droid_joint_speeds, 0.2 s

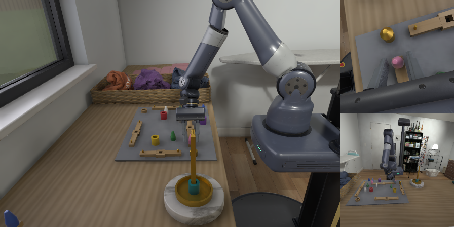R joints 17 45 107 45 49 36, 413 17 39, 0 56 -83, 100 1 1, 36. Torso joints 479. Camera 422 775 524, 8 -89 -44, -100 -6 -5

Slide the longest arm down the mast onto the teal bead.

[0.03, -0.04, 0.00, -0.05, 0.04, 0.03, 0.67, 0.000]
